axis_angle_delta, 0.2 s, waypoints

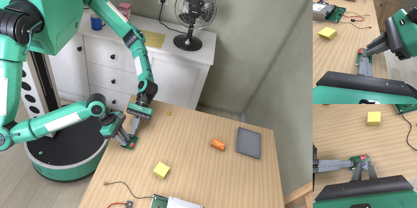R 516 -338 33, 57 -6 -82, -11 -99 0, 19. L 537 -286 36, -8 -81 -58, -99 11 -1, 0. Base. Camera 675 -898 868, -6 70 -71, 97 20 11

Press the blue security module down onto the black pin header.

right position: 0.1 -0.1 -0.7; rotation: 0.06 1.00 0.04 0.1; gripper: 0.0
left position: 0.0 0.0 -0.3; rotation: 0.97 0.23 -0.03 0.4; gripper: 0.0
base: 0.0 0.0 0.0
